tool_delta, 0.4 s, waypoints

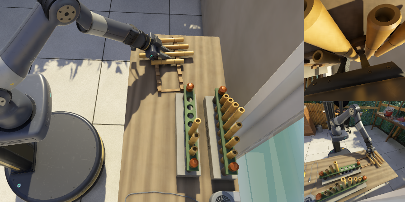R 97 881 688, 76 64 6, -8 0 100, 31. Base. Camera 903, 3 89 45, 100 -3 0

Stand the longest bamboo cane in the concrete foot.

R500500500500500500469 B500500500
